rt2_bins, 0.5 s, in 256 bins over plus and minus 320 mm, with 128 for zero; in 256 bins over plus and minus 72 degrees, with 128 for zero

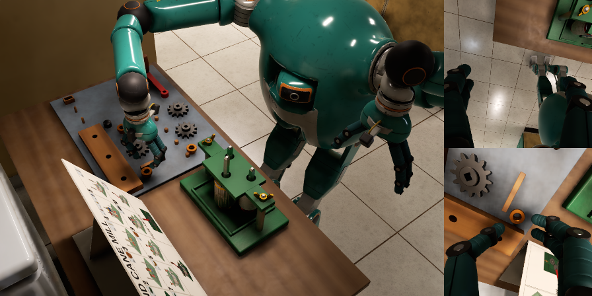R 531 -156 85, -1 1 -100, -39 92 1, 38, tips 0 -28 146, 12 27 146, -12 27 147. L 324 333 306, 0 0 -100, 0 -100 0, 126, tips 0 75 145, 12 -74 147, -12 -74 147. Base. Camera 926 521 928, -49 -48 -73, -72 70 2

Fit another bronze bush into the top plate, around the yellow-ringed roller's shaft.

0 128 128 125 128 128 129 179 128 128 128 128 128 128 128 128 128 128 128 128 128 128 128 0 128 128 128 128 128 128 128 128 128 128 128 128
